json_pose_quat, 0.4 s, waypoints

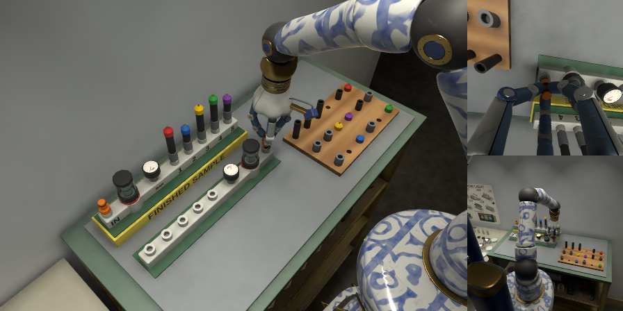R 534 56 98, 1 4 -100, 25 97 5, 8, tips 0 -10 146, 11 7 145, -12 7 145. Base. Camera 123 524 770, 48 -42 -77, -66 -75 -1
{"arm": {"position": [0.534, 0.056, 0.098], "rotation": [0.004, 0.125, 0.992, 0.023], "gripper": 0.008, "thumb": [0.000, -0.010, 0.146], "index": [0.011, 0.007, 0.145], "middle": [-0.012, 0.007, 0.145]}, "base": [0.000, 0.000, 0.000]}

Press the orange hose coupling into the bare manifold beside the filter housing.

{"arm": {"position": [0.534, 0.055, 0.084], "rotation": [0.003, 0.126, 0.992, 0.023], "gripper": 0.009, "thumb": [0.000, 0.009, 0.135], "index": [-0.013, -0.006, 0.128], "middle": [0.012, -0.007, 0.129]}}
